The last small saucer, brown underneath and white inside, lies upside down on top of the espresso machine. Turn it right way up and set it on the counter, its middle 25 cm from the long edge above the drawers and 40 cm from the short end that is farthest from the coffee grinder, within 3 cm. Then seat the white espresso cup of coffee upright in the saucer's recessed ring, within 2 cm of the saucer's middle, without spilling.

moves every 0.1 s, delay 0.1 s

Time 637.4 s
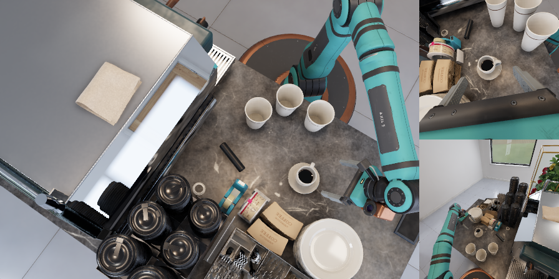C572 R591804316446576536556500583102

hold
hold
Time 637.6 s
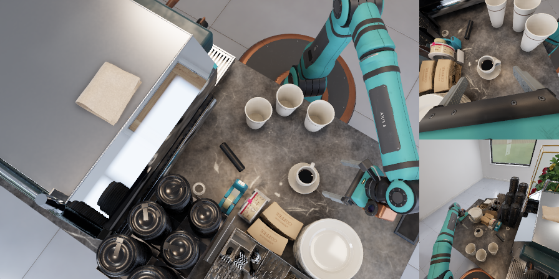C572 R591804316446576536556500583102

hold
hold
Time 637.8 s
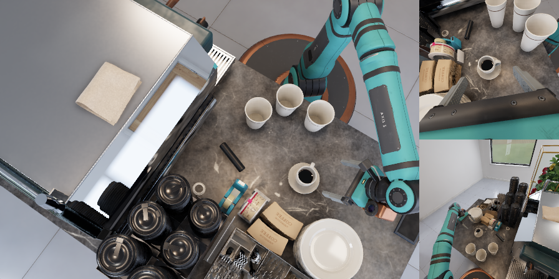C572 R591804316446576536556500583102

hold
hold
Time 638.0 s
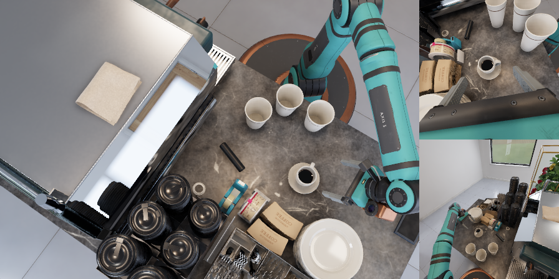C572 R591804316446576536556500583102

hold
hold
